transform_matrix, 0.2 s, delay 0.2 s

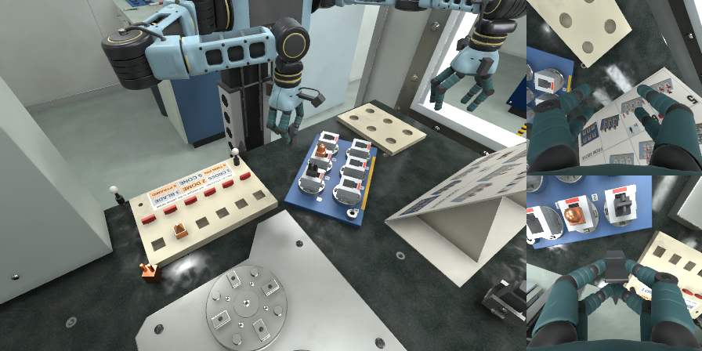R 397 -182 152, 0 -1 -100, 37 -93 1, 18, tips 19 -16 131, 19 19 131, -19 4 127, -19 -6 127. L 600 200 200, 0 1 -100, 66 75 1, 60, tips 19 38 131, 19 -38 131, -19 -38 131, -19 38 131. Base. Camera 819 -531 548, -59 39 -71, 57 82 -2
right matrix: 0.929 0.369 0.005 0.397 0.369 -0.929 -0.009 -0.182 0.001 0.010 -1.000 0.152; gripper: 0.018; thumb: 0.019 -0.016 0.131; index: 0.019 0.019 0.131; middle: -0.019 0.004 0.127; ring: -0.019 -0.006 0.127
left matrix: -0.753 0.658 0.002 0.600 0.658 0.753 0.005 0.200 0.002 0.006 -1.000 0.200; gripper: 0.060; thumb: 0.019 0.038 0.131; index: 0.019 -0.038 0.131; middle: -0.019 -0.038 0.131; ring: -0.019 0.038 0.131
base: 0.000 0.000 0.000

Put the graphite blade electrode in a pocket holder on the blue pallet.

right matrix: 0.867 0.498 -0.001 0.391 0.498 -0.867 0.001 -0.045 -0.001 -0.001 -1.000 0.129; gripper: 0.004; thumb: 0.019 0.007 0.120; index: 0.019 -0.015 0.113; middle: -0.019 -0.015 0.115; ring: -0.019 0.013 0.116
left matrix: -0.753 0.658 0.002 0.600 0.658 0.753 0.004 0.201 0.001 0.004 -1.000 0.200; gripper: 0.059; middle: -0.019 -0.039 0.131
